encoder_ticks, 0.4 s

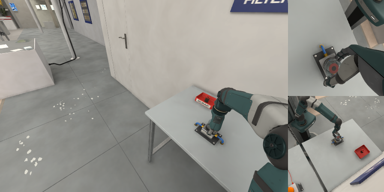R joints -10 22 94 64 -171, 584 68 89, 61 0 -80, -80 0 -61, 77, tips 15 1 125, 21 93 125, 4 93 125. Torso joints 511. Base. Camera 16 215 626, 69 39 -61, 49 -87 0
1939,2296,3118,2775,106,77,15,1,125,21,93,125,4,93,125,511,0,0,2048

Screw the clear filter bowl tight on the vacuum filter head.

1939,2296,3119,2774,107,64,15,8,125,21,88,126,4,84,126,511,0,0,2048
